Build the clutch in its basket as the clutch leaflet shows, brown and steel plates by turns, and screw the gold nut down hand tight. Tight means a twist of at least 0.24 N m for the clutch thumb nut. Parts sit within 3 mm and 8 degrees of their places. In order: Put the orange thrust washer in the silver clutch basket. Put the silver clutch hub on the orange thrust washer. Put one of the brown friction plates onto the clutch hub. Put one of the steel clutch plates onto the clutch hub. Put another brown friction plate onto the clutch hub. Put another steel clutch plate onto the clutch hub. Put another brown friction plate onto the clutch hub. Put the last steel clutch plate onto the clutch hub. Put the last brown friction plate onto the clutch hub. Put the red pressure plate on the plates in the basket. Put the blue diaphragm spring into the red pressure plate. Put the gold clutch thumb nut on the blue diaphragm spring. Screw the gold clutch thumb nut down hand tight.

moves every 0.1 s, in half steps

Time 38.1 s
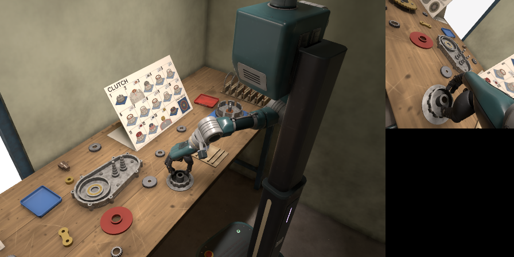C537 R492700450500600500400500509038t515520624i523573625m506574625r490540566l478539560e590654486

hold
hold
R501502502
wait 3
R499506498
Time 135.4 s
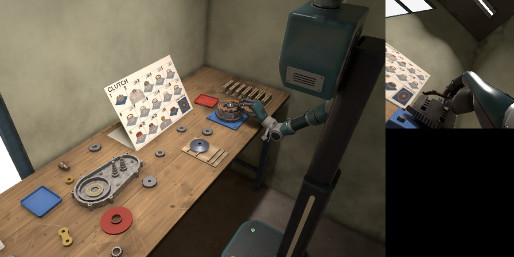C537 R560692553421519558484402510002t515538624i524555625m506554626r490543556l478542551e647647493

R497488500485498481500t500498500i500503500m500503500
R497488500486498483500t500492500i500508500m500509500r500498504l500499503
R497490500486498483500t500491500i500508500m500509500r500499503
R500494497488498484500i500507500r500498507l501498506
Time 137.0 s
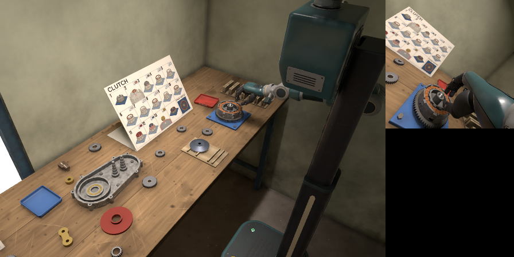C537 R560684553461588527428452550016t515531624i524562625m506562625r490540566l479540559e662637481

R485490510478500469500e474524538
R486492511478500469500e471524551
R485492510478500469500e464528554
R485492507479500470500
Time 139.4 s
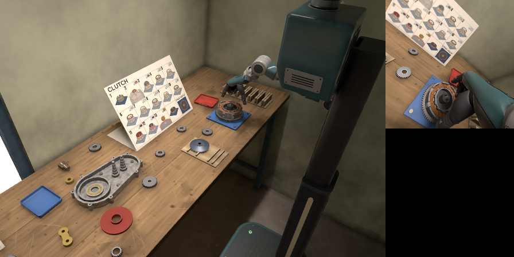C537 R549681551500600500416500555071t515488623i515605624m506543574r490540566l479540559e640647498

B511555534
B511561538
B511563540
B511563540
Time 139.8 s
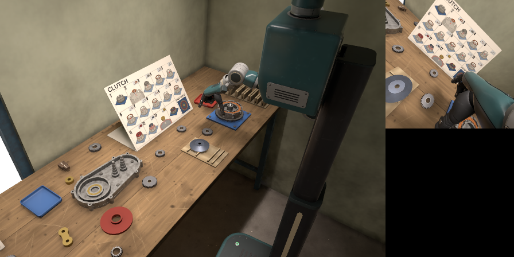C537 R520681526500600501411500546071t515488623i515605624m506543574r490540566l479540559e618647484

B511560538
B510554534
B509545529
B507534522
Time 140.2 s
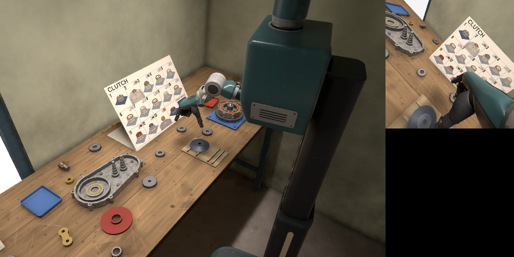C537 R496681501500600501407500536071t515488623i515605624m506543574r490540566l479540559e598647469

B504521514
B501508505
hold
hold
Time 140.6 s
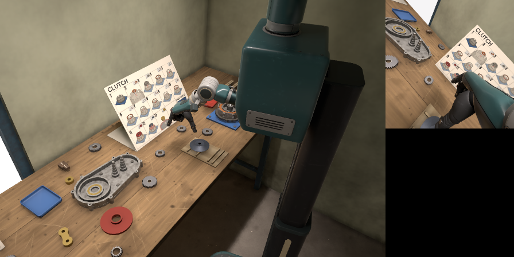C537 R491681495500600501406500534071t515488623i515605624m506543574r490540566l479540559e594647465

hold
hold
hold
hold
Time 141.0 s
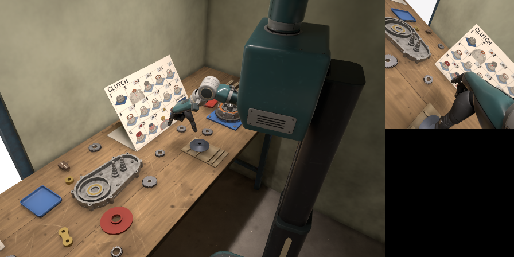C537 R492681495500600501406500534071t515488623i515605624m506543574r490540566l479540559e594647465

hold
hold
hold
hold
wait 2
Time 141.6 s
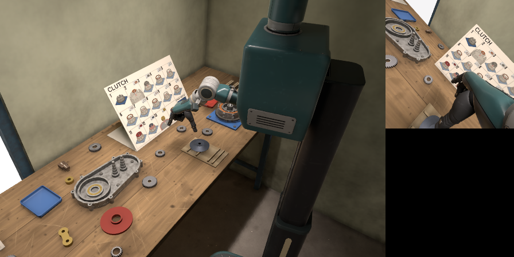C537 R492681495500600501406500534071t515488623i515605624m506543574r490540566l479540559e593647465

R490500477500496500500t500506502i500498501
R477500454500490500500t500512501i500493501
R461502431500484500500t500515500i500488501
R452504413500482500500i500488499
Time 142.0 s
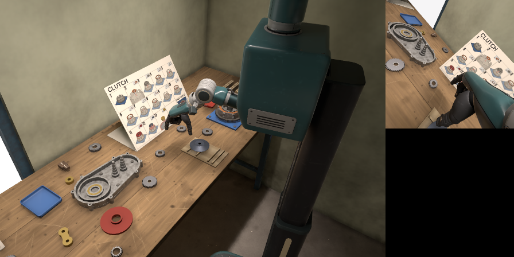C537 R487682487500600500404500528056t515499625i515597625m506543574r490540566l479540559e590648464

R449504405500480500500t500508494i500488492
R446502402500478500500t500510488i500487484e459512496
R446502402500478500500t501512489i500491492e456510512
R448504404498478501500t500513497i501490498m500500498r500500498l500500499e452510507
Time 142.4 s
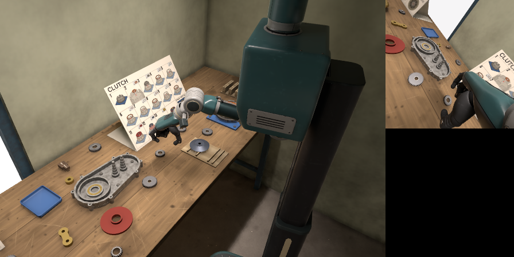C537 R476682468500600501401500513034t515513614i515580613m506543574r490540566l479540559e581651462

R449504403498478501500t500500496i501499496m500500501r500500501l500499500e447508514
R448502401498478501500t498499495m500500501r500500501e441506513
R448502404500478500500t500497494r500500501e435504518
R448504401498478501500e428500521
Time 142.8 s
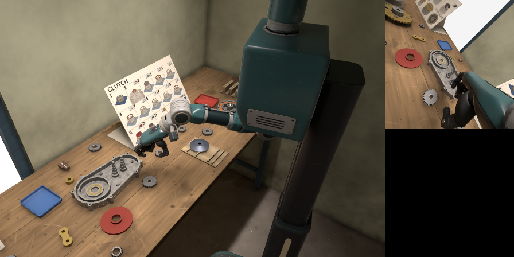C537 R465683448500600501400500497030t515515609i516578609m506543574r490540566l478539559e569653464

R448504401498478501500e422498520
R449504403497478500500e415492521
R448502401497478500500e406486526
R449504405498478501500e403480522
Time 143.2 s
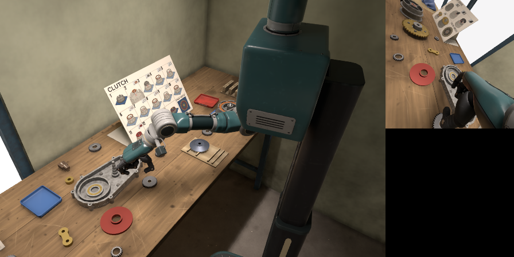C537 R454684427500600501402500481031t515515608i516578609m506543574r490540566l478539559e551651469

R454516412498478501500e419484500
R460528422498480501500e440490476
R468546433498484501500e460494465
R475560446498486501500
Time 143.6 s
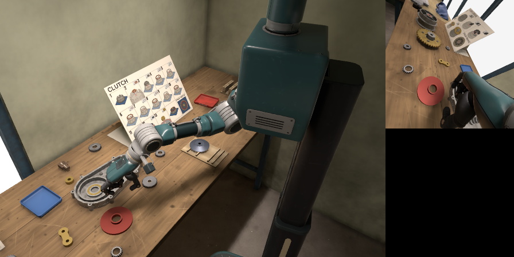C537 R445690412500600501405500468031t515515608i516578609m506543574r490540566l478539559e537649465

R480570455498486501500
R481572459498488501500
R484560467498490501500
R489544476498492501500
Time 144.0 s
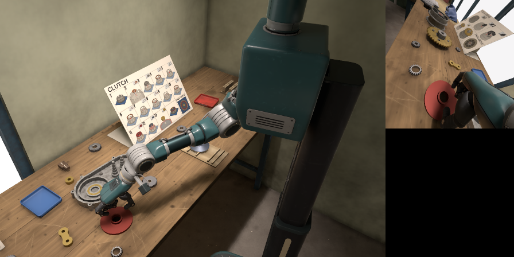C537 R440704403500600500409500459031t515515608i516578609m506543574r490540566l478539559e532648459

R495522487
hold
hold
R502500499
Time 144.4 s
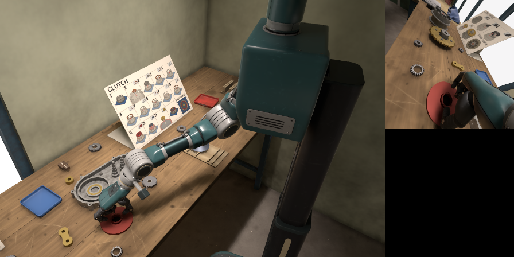C537 R440707402500600500409500458031t515515608i516578609m506543574r490540566l478539559e530647457

hold
R501504502
R501506504
R501510507
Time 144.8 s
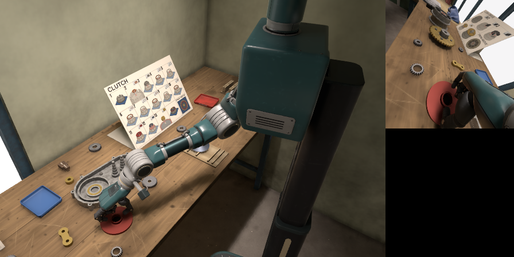C537 R440708402500600500409500458031t515515608i516578609m506543574r490540566l478539559e531647458

R498510504
R500510500
R500510497
R503512498
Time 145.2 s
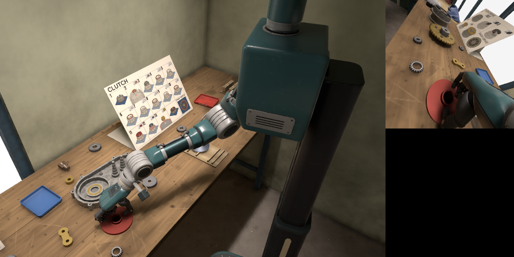C537 R439710403500600500409500458031t515515608i516578609m506543574r490540566l478539559e530647457

R502512499
R502510499
R502510499
R503512498
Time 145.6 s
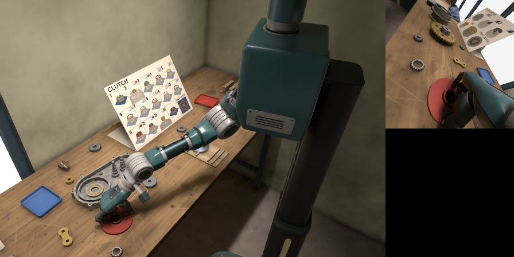C537 R439712403500600500409499458031t515515608i516578608m506543574r490540566l478539559e530647457

R502500499i499501500
R502498499t501500500
hold
hold
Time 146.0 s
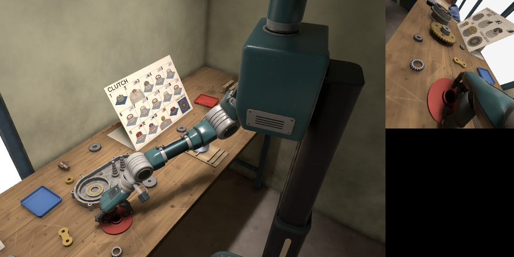C537 R439712403500600500409500458031t516515607i516579608m506543574r490540566l478539559e530647457

hold
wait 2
R502500499t500502499i500497499
Rt501505499i501495499
Rt500504499
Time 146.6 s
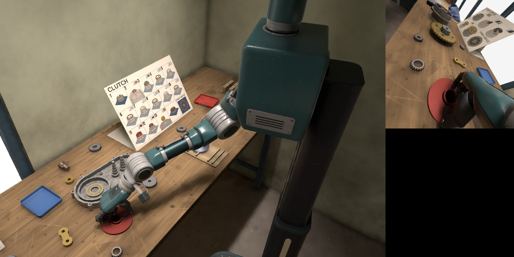C537 R439712403500600500409500458026t516518607i516576608m506543574r490540566l478539559e530647457

Rt500505500i500495500
Ri500495500
Ri501495500
Rt500498500i500499500
Rt500500499i500498499m500500499r500500499
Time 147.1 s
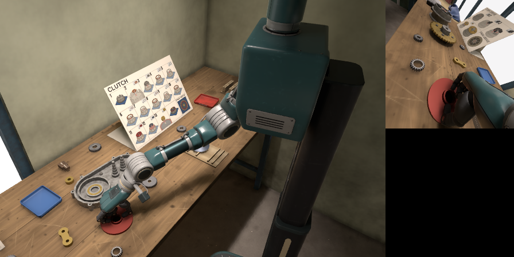C537 R439712403500600500409500458022t516520607i517571608m506543574r490540566l478539559e530647457

Rt501504499i501495498m500500497r500500497l501501498
Rt500507498i501493497
Rm500500497r500500497l501501497
Rt500508498i501492498m500500497r500500497
Rm500500497r500500497l500500498
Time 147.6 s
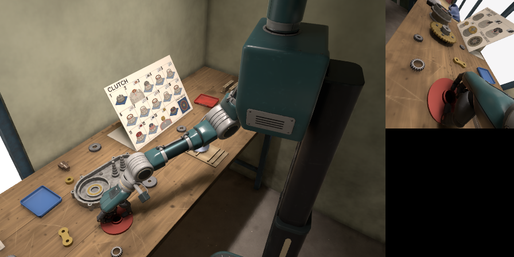C537 R439712403500600500409500458020t516522606i517570607m506543570r490540562l479540556e530647457

Rm501500497r500500497l500500498
Rm501500497r500500497l500500498
R502498499
R502486503500502500500m500500497r500501497l500501498
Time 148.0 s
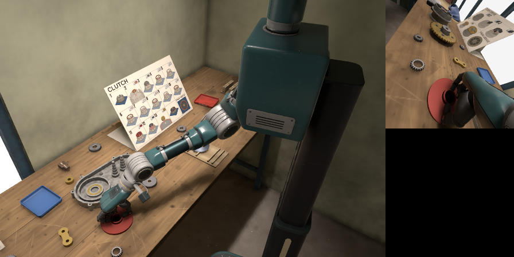C537 R439712403500600500409500458020t516522607i517570608m507543566r490540559l479540554e530647457

R503466508500504500500
R507436515500508500500
R509416524502512499500m500501498r500501499l500501498
R512408534502514499500
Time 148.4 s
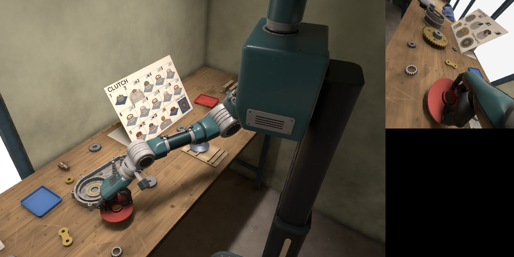C537 R441698407500600500407500464020t516522607i517570608m507544564r490541557l478541551e533648460

R516414543500516500500
R522438564500518500500t501507497m500501499r499501499
R529464582502518499500
R532486597502520499500
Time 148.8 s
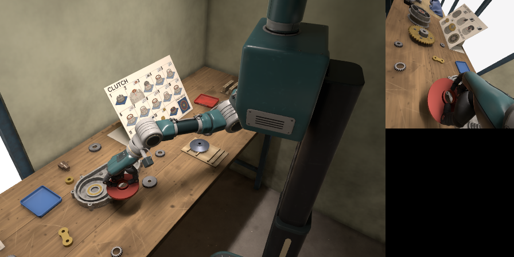C537 R446687422500600500403500476021t517522607i517570608m507545563r490542556l478542551e540649468

R535494602500522500500
R537500603500522500500
R537500598502520499500e552490553
R529500582502518499500e541488546
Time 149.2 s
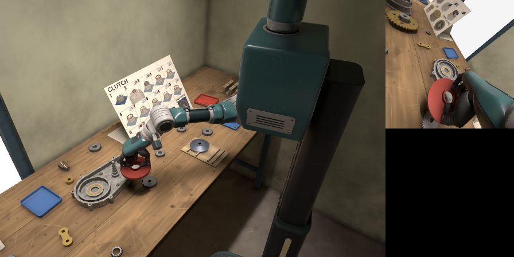C537 R453687443500600500400500491021t517522607i517570608m507545562r490542556l478542551e552648479

R520498561502514499500
R511498530
hold
hold
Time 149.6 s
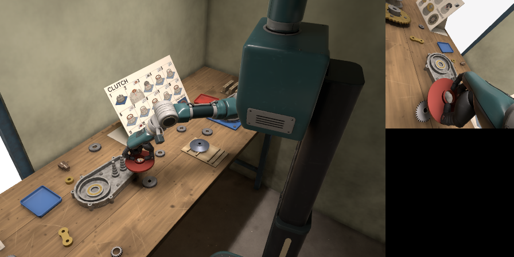C537 R455687449500600500400500496021t517522607i517570608m507545562r490542556l478542551e555647483

hold
R502498499
B500498497
B500493487
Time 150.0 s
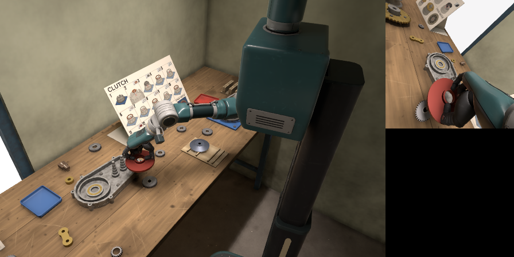C537 R455687450500600500400500496021t517522607i517570608m507545562r490542556l478542551e556647483

B500485472
B499477456
B498470444
B497465434
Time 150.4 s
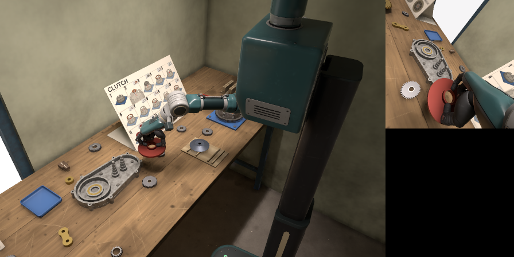C537 R466687473501600500400501509021t517522607i517570608m507545562r490542556l478542551e568647492

B497462428
B497460424
B497461425
B497463429
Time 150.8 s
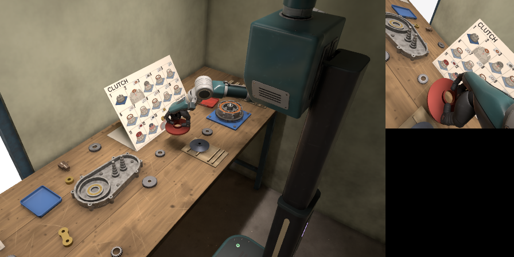C537 R491687508500600500405500531021t517522607i517570608m507545562r490542556l478542551e594647503

B497466436
B498471445
B499478457
B499485471
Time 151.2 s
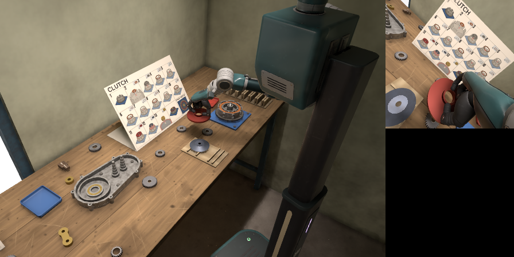C537 R512687527500600500410500545021t517522607i517570608m507545562r490542556l478542551e614647508

B500493486
hold
hold
hold
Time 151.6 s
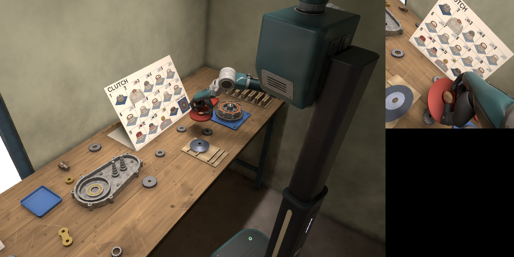C537 R513687528501600500411501546021t517522607i517570608m507545562r490542556l478542551e617647508

hold
hold
hold
hold
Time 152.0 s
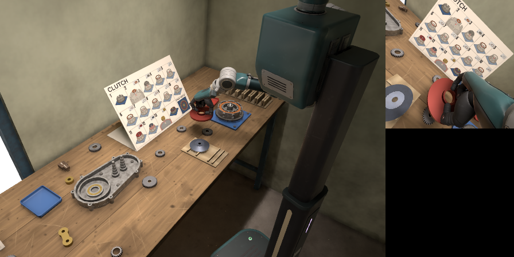C537 R513687529500600500411500546021t517522607i517570608m507545562r490542556l478542551e618647508

hold
R517498512500506500500
R539500530500512500500
R564502552500518500500
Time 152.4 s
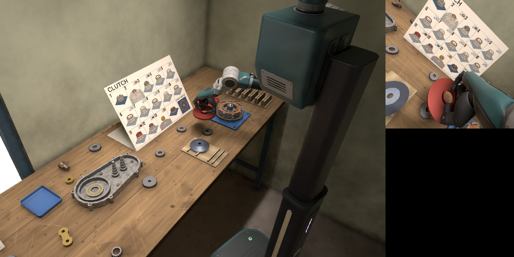C537 R518687533500600500414500551021t517522607i517570608m507545562r490542556l478542551e621646508

R576502565500522500500
R581500571500526500500
R583502570502526499500
R576504565502524499500
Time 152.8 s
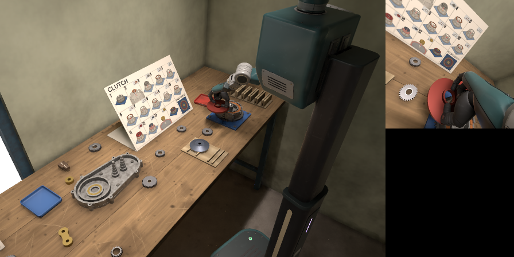C537 R536687548500600500424500565021t517522607i517570608m507545562r490542556l478542551e633642509

R568504558502522499500
R559506550500520500500
R552510543500516500500
R540514532502512499500t499507497r500501500
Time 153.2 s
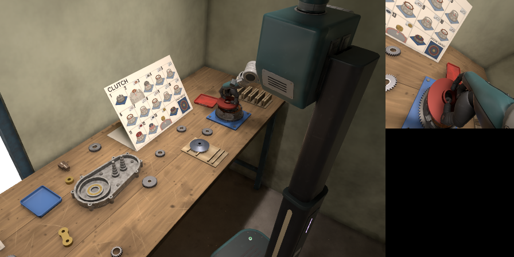C537 R548689559500600499433501575021t517522607i517570608m507545562r490542556l478542551e641639509

R526516520502508499500
R512516509
R504516502
hold
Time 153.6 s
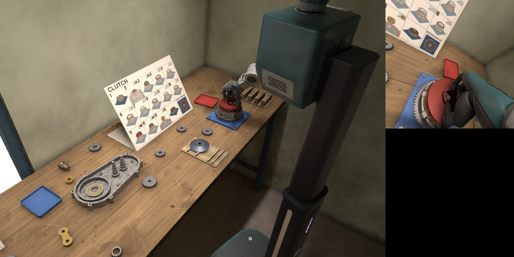C537 R550693561500600500435500576021t516522607i517570608m507545562r490543556l478542551e642639509

R499502496
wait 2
R500498497
hold
R500500497500500503500
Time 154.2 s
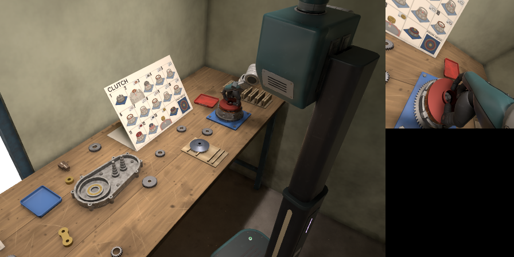C537 R550693561500600500435500576021t516522607i517570608m507545562r490543556l478542551e642639508

R502500499498502507500
R502504499496502508500
R500506497498500504500
R500510497
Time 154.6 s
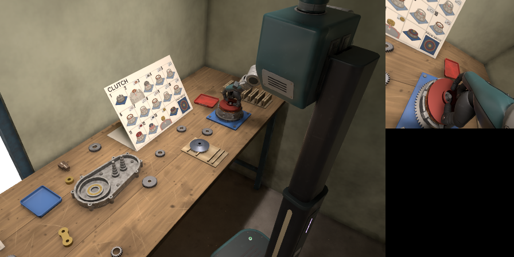C537 R550694561496600498436499577021t516522607i517570608m507545562r490543556l478542551e643639508

R498510497
R499510496
R499510498
R500508497
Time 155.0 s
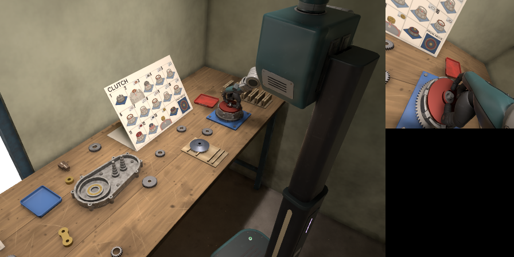C537 R550697561497600498436499577021t516522607i517570608m507545562r490543556l478542551e643639507

hold
R500500497
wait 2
Rt500504498i501495498
Rt500501500i500499500
R500500497t500499500i500501500
Rt500498500i500501500
Rt500497500i500502500
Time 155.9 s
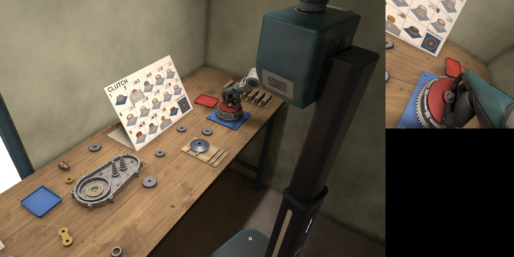C537 R550698561496600498436499577023t516521607i517572608m507545562r490543556l478542551e643639507

Rt499497500i499502500
Rt499494502i499507500m500499503r500499502l500499502
Rt500496500m500498507r500497504l500499503
Ri500504500m500498507r501497505l501497504
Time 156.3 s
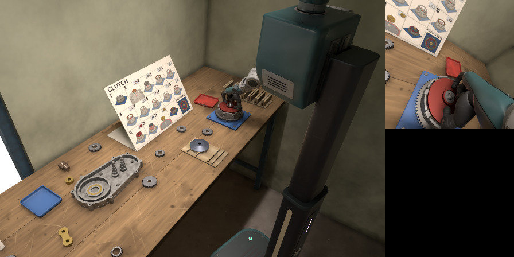C537 R550698561497600498436499577031t515516607i516578608m507544567r490541559l478541553e643639507

Rm500499507r500499506l501499505
R499494498m500500505r500500504
R499478498r500501503l500500503
R499458498r500500502
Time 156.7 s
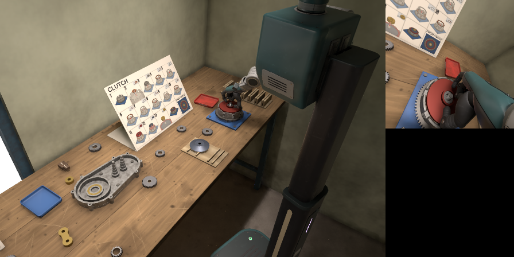C537 R550695561497600498436499577031t516516607i516579608m507543573r490541564l478539558e643639507

R499438498m500500501r500500502l500500502e514482522
R500432497
R500442497
R499460496
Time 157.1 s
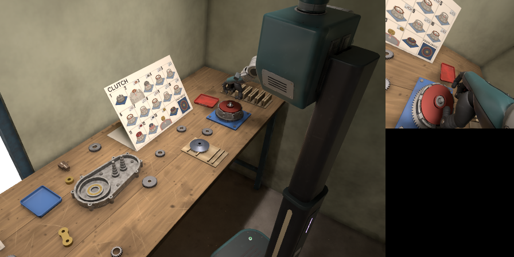C537 R550683561496600498436499577030t516516607i516579608m507543574r490540566l478539559e645636511

R498480497
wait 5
R499498496
hold
hold
hold
Rt500500501i500500501
Rt501497506i500505507m499501508
